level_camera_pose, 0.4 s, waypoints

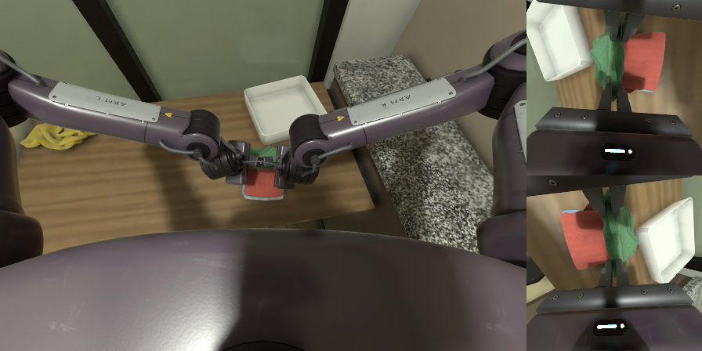R 46 568 304, -13 87 48, 9 -47 88, 7. L -45 567 313, 21 87 45, -8 47 -88, 8. Base. Head 0 64. Camera 720, 0 90 43, 100 0 0
R511642326487587548509453588007 L489642328521587545492547412008 B500500500 E500500

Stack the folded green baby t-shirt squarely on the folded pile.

R511649321488582556508444583007 L488648323522582553492556417004
